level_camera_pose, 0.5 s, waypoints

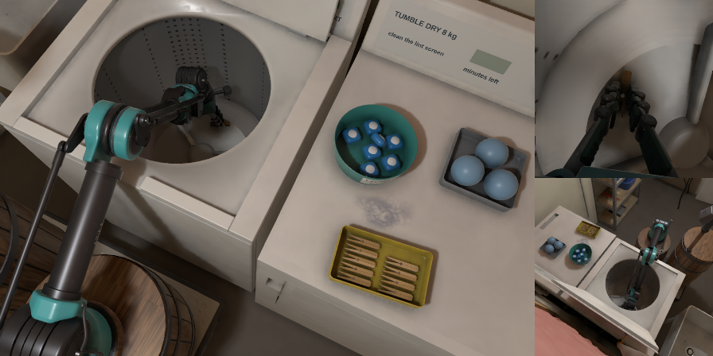R -124 1383 759, 28 96 -4, 6 -6 -100, 13. Camera 1410, 3 93 37, 100 -3 0
R469846440528596496506494400013

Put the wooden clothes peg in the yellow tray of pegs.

R461810439528596497508494401009
